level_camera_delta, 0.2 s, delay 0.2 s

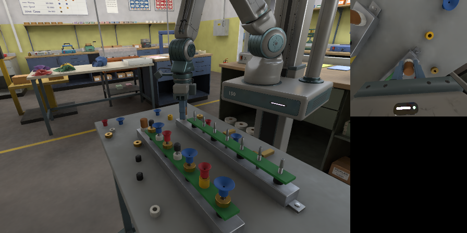R 20 274 653, 0 100 -1, 20 1 98, 27. Base. Camera 326, -1 40 92, 100 4 0

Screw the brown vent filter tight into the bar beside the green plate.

R500505500501536499495 B500500500
